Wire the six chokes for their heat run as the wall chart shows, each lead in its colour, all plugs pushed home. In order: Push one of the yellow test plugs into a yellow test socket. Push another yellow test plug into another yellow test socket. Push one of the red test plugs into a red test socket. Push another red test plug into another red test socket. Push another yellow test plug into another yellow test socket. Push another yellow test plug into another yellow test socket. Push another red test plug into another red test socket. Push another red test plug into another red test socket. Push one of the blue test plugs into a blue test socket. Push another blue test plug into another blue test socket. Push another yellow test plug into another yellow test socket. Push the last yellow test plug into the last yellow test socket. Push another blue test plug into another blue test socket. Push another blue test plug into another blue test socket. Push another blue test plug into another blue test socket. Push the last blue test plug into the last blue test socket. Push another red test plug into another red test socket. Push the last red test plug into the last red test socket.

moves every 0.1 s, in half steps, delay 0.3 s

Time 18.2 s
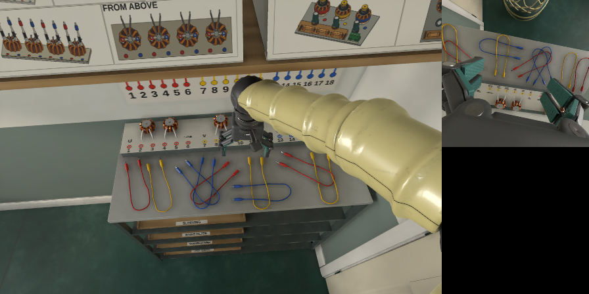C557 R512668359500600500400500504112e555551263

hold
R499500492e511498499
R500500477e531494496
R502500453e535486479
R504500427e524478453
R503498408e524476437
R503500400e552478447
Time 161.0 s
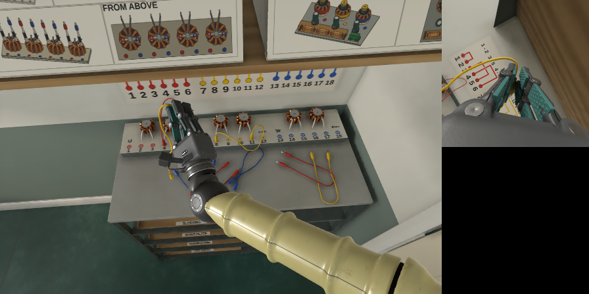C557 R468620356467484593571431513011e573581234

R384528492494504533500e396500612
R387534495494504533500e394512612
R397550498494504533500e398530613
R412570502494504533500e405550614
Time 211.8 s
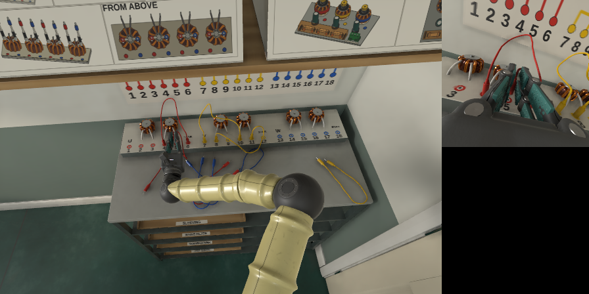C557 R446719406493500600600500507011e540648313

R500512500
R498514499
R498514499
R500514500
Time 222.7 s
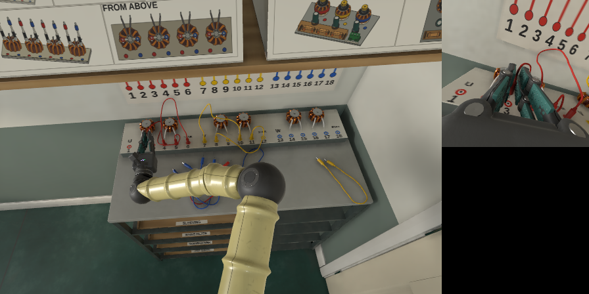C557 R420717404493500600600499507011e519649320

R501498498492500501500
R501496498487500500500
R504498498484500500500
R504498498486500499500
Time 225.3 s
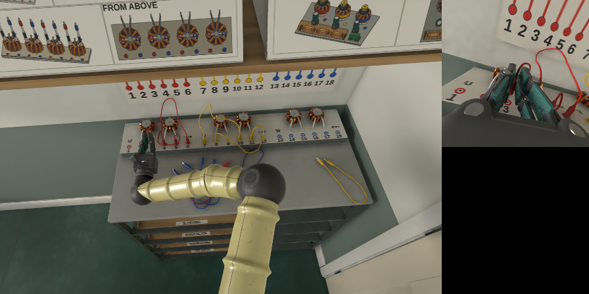C557 R421717403494499600600500506011e520650320

R500512500
R500512500
R500510500
R500510500e493504502
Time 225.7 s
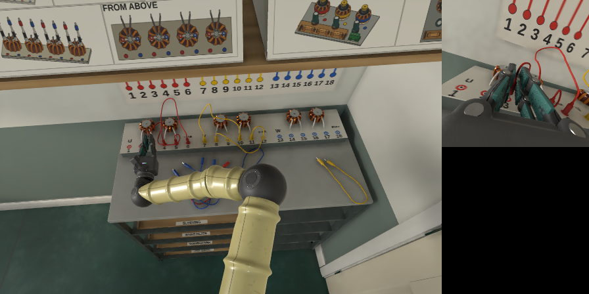C557 R421718402494499600600500506011e520650320

R500510500e493504502
R500516500e496506502
R500520500497500500500
R499502502500500500500
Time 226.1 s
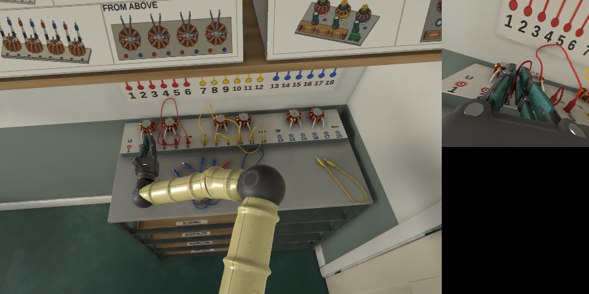C557 R421720402494498600600500506011e520652321

R499502502497500500500
hold
R500502500
hold
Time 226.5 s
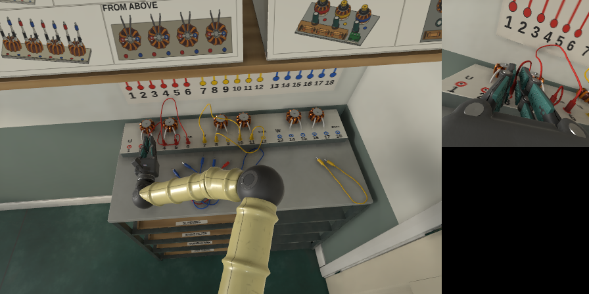C557 R421720402494497600600500506011e519652321

hold
R500500500497500500500
R500496500
R498492499
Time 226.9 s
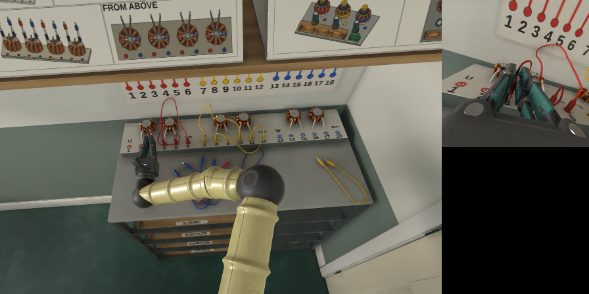C557 R421720402494498600600500506011e520652321

R498492499
hold
R500498500
hold
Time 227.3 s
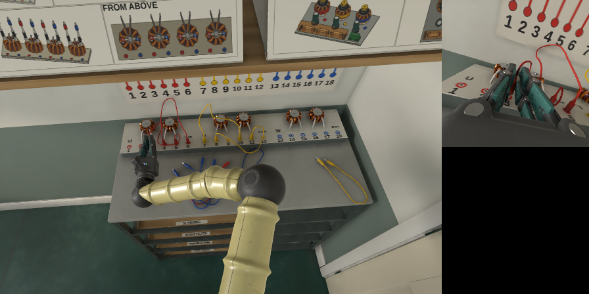C557 R421719402494499600600500506011e520651321

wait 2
R499500502
R499500504
R499500507
R498500509
R499502507
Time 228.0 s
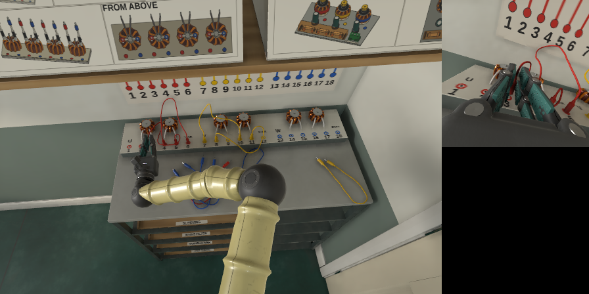C557 R421719402494499600600500506011e520651321

R499506504
R500510500
R498510499
R498510499
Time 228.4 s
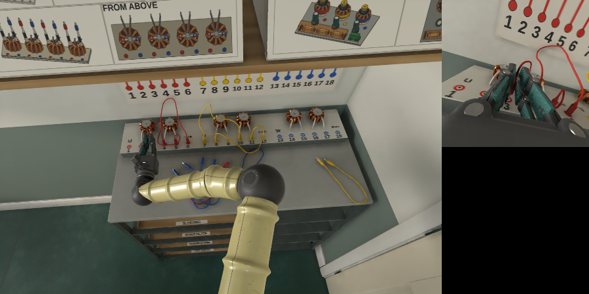C557 R421719404494499600600500506011e520651321

R500512500
R500514500
R500514500
R500514500
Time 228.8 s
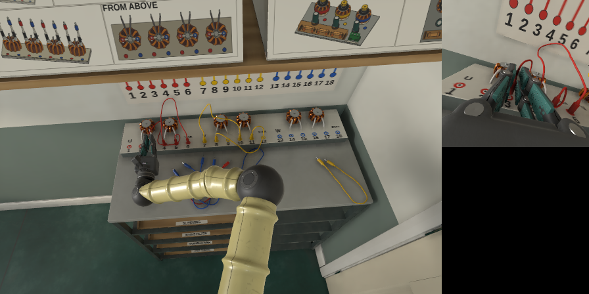C557 R421721404494499600600500506011e519653321

R500516500
R500520500
R502522501
R500516500
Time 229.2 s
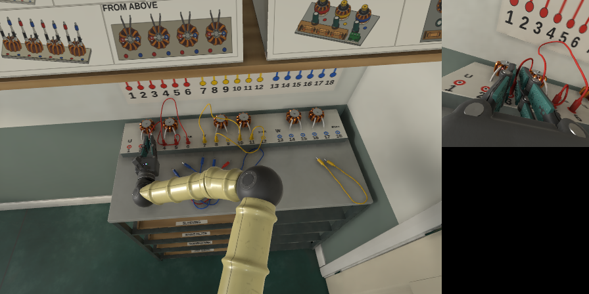C557 R421722404494498600600500506011e519654321

R499502502500500500500
hold
hold
hold
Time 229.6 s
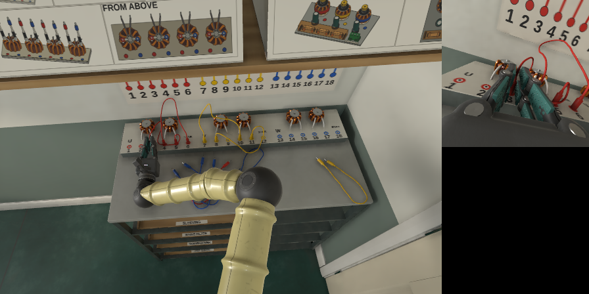C557 R421724404494497600600500506011e519655322

hold
hold
R500500500
hold
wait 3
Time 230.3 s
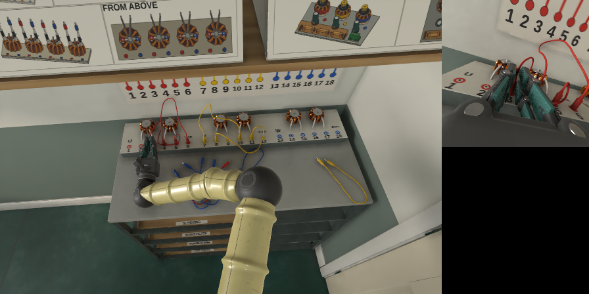C557 R421724404494497600600500506011e519655321

R500500500500500500539
hold
hold
hold
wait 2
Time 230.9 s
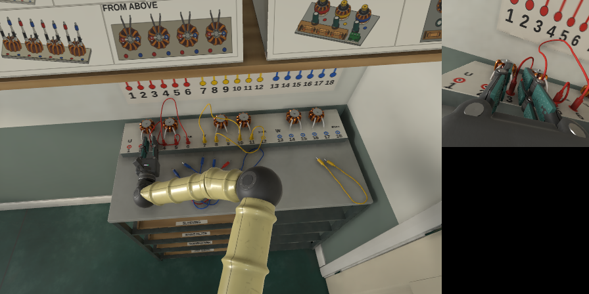C557 R421724404494498600600501506034e519655322

R499498492
R500494477
R503486451
R505474420
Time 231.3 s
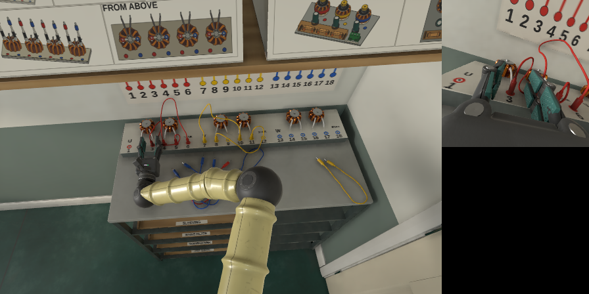C557 R421724404494498600600500506050e519655321

R506466395
R508464387e521470489
R521470396496500499500e528468484
R544482418486500502500e557470473
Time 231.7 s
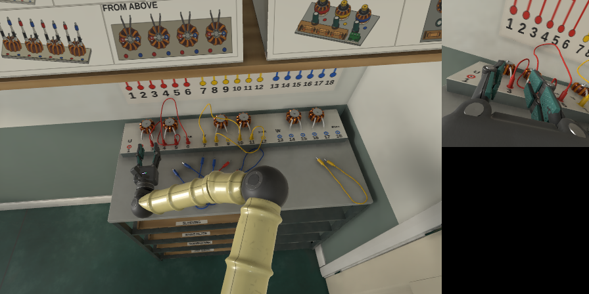C557 R421721394494498600600501506050e522653320

R567492444473502505500e582470460
R580500466461502507500e599462446
R579508478453504508500e600458438
R578508482450504509500
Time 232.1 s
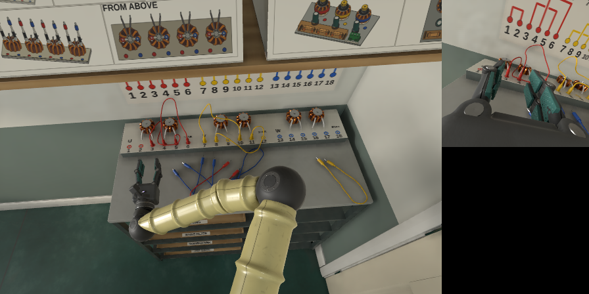C557 R426715372493503600600501507050e531646316

R578508485448504508500
R578508485445506508500
R577508487445508508500
R577510490447508506500
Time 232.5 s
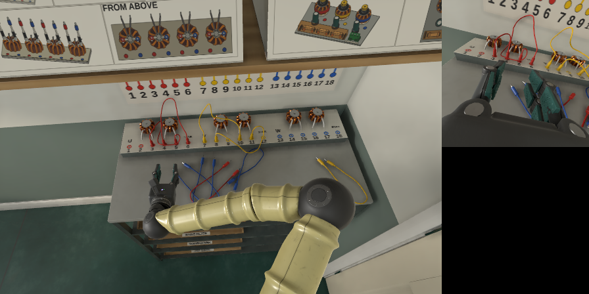C557 R445716366494538592600509503050e551638304

R577510492447508506500
R577510490447510506500
R576508491448510505500
R577508492448510502500
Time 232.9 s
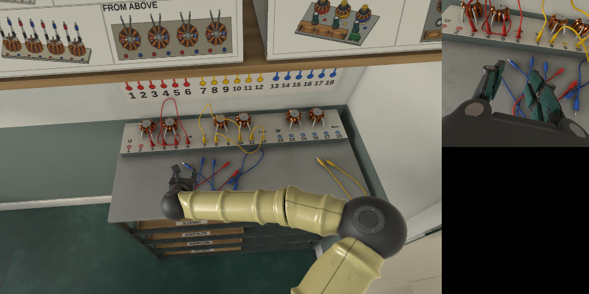C557 R462718363496570571599513493050e566628290

R577510492448512502500
R576512494448512502500
R580514492449512500500
R590518492450510499500
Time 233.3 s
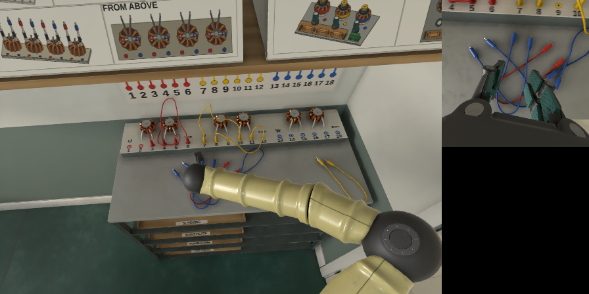C557 R477720362497589545598511483050e573621280

R590522492461508497500
R575528495478504498500e520526491
R551528497491502498500e519526492
R524522499
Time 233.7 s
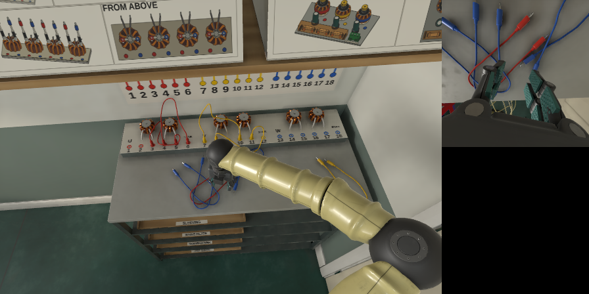C557 R497724360499600506596503472050e577623277

R506514499
hold
hold
hold
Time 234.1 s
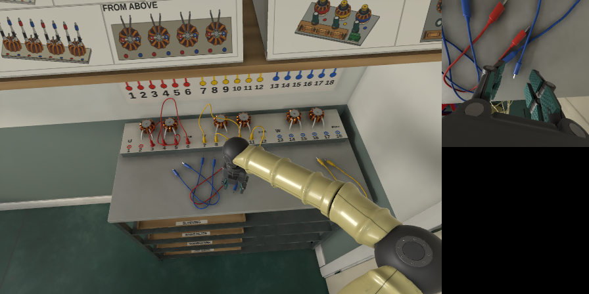C557 R506729359499600500595501470050e580628275

R499504494501502498472
R497510488501504498500
R498518486500504500500
R500526490500504500500
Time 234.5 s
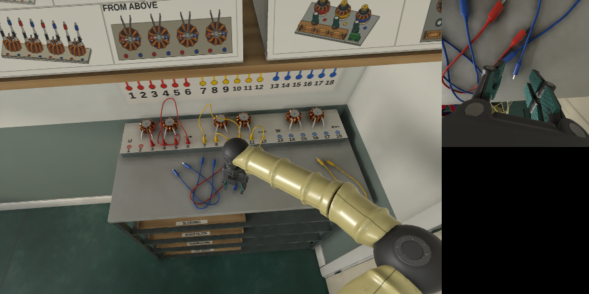C557 R506729359500600500595500470050e580628276

R499526494
R500518497
hold
hold
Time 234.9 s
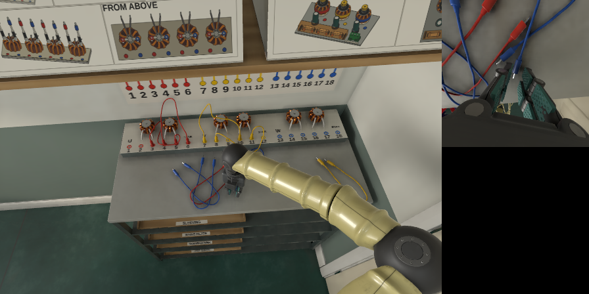C557 R506734357500600500594500467022e581629275

R505498497
R515500494
R519500492
R520500491
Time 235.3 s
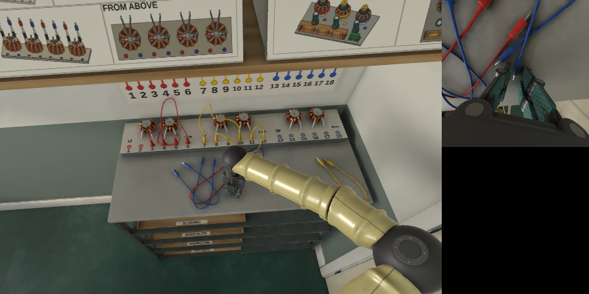C557 R506735357500600500594500467022e581630276

R522500492
R519498495
R514498508
R507500523
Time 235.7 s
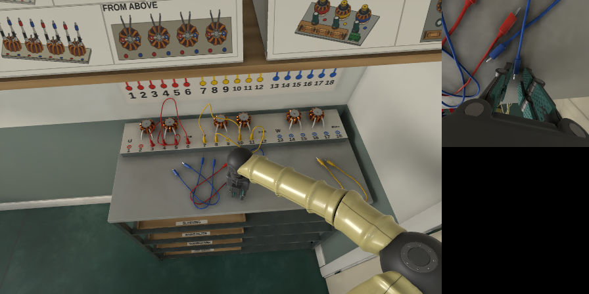C557 R510736355500600500594500467022e583630273

R505500532
R508500535
R511498531
R509500527
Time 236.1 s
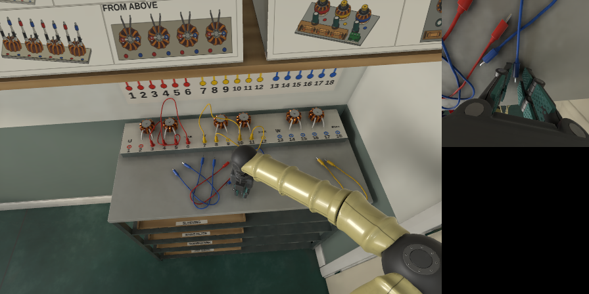C557 R513736358500600500594500467022e584631272

R504502518
R501504506
R500506500
R500508500
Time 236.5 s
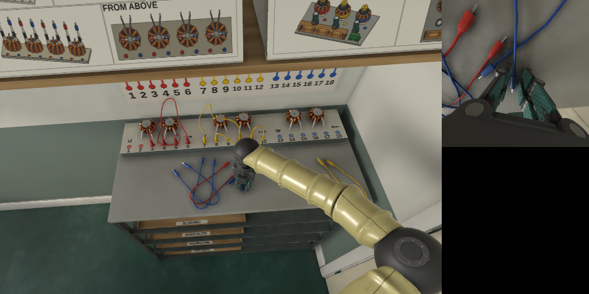C557 R515736364500600500594500467022e582632275

hold
R498502499
hold
hold
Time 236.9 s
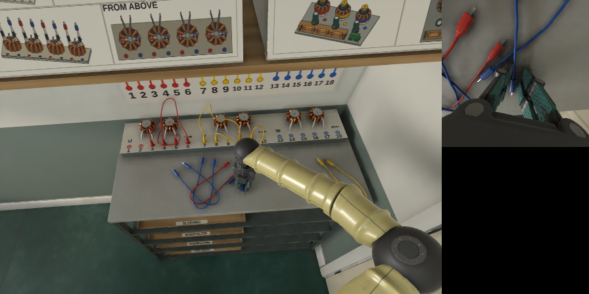C557 R515737364500600500594500467022e582632276

hold
R498502499500500500486
hold
hold
hold
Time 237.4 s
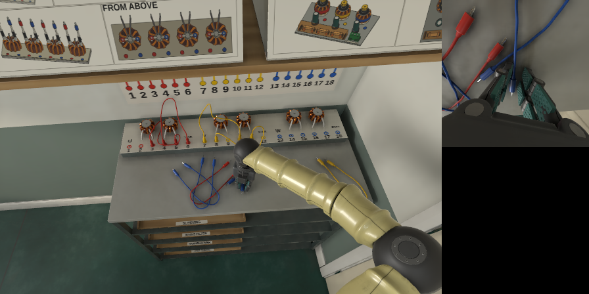C557 R515737364500600500594500467022e582632276

R500492500
R500474500498500499496
R500444500503500500500
R497412500507498501500e512470469
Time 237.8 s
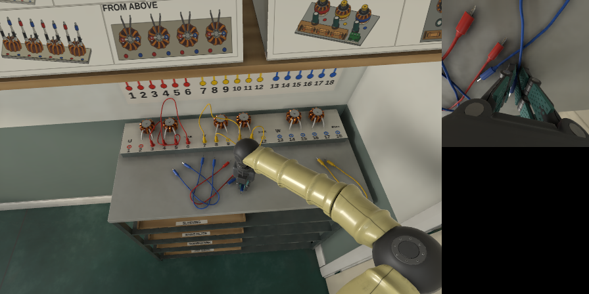C557 R515737364500600500594500467011e582632276

R499394502517494501500
R500394503533492500500
R499398504543490501500
R499402504546488500500
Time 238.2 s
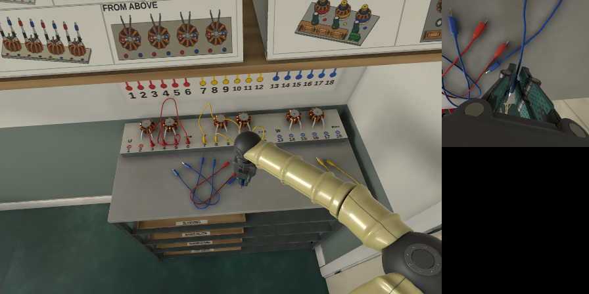C557 R515723364500600504595501468010e583628272

R499406504547488499500
R500408503550488498500e538502423
R499406502550488498500e537510427
R500406500549488496500e533512432
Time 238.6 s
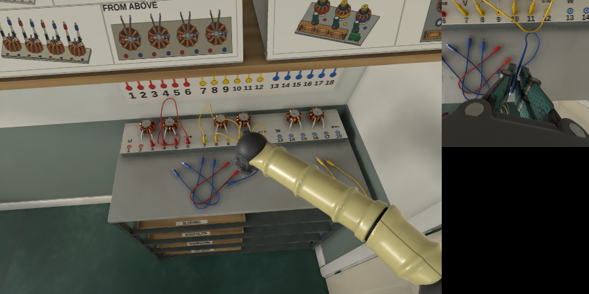C557 R516703365498595531597509476010e590621257

R499406502549490496500
R497406500551490494500
R498404499549492493500
R500406497549492493500
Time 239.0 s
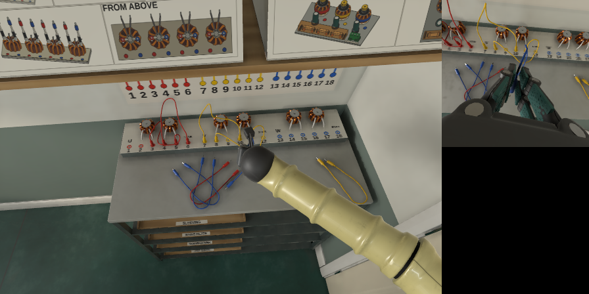C557 R516681366496575566599514491010e598621242

R500406497552494492500
R498406496552494492500
R499404494550496491500
R499402494549496490500
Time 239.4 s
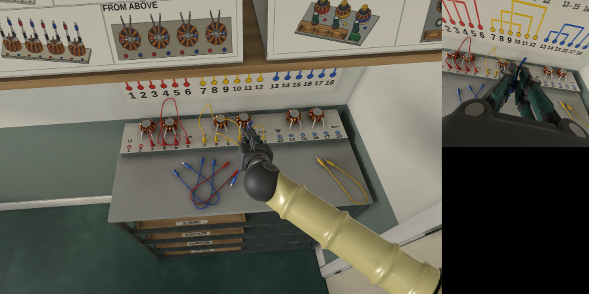C557 R516660365494547588599511501010e603625231

R499402494543498491500
R501406493532500495500
R499422494520500498500
R500448497510500497500
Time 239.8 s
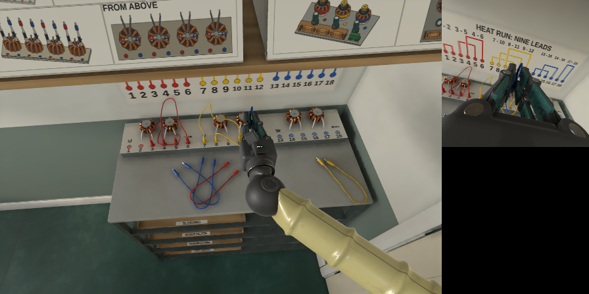C557 R516641364493517598600504506010e606631225

R498472499
R499490502
R499498502502500501500
hold
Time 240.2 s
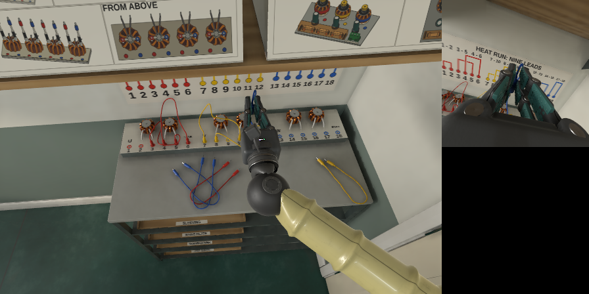C557 R516624362493501600600500507010e607630223

hold
hold
hold
hold
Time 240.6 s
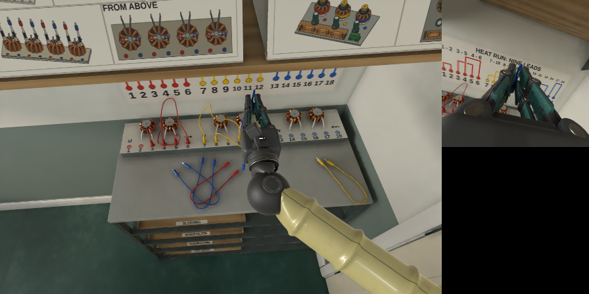C557 R516623363493500600600500507010e607630223

hold
hold
hold
hold
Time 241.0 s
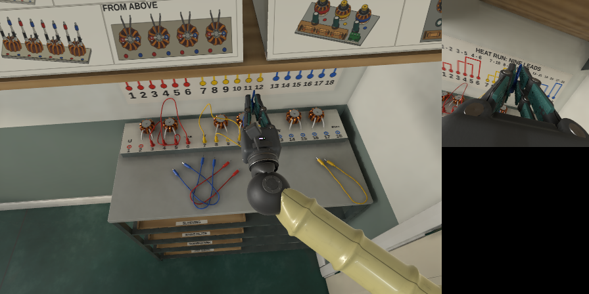C557 R516623363493500600600500507010e607630223

hold
hold
hold
hold
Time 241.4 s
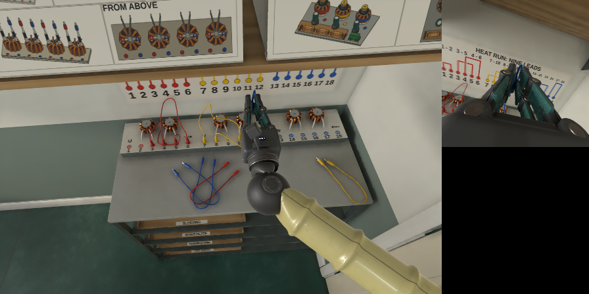C557 R516623363493500600600500507010e607630223

hold
hold
hold
hold
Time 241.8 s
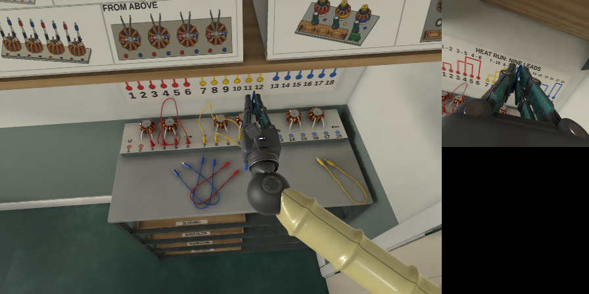C557 R516623363493500600600500507010e607630223

hold
hold
hold
hold
